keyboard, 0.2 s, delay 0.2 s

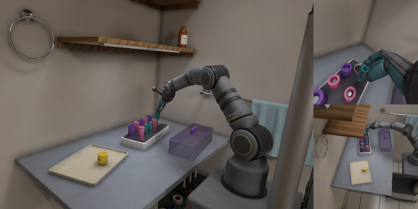R 29 313 1179, -42 90 12, 31 2 95, 15, tips 13 25 105, 18 52 105, 3 54 105. Base. Camera 466, 1 23 97, 100 -6 0

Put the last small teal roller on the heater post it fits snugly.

> f17 x15
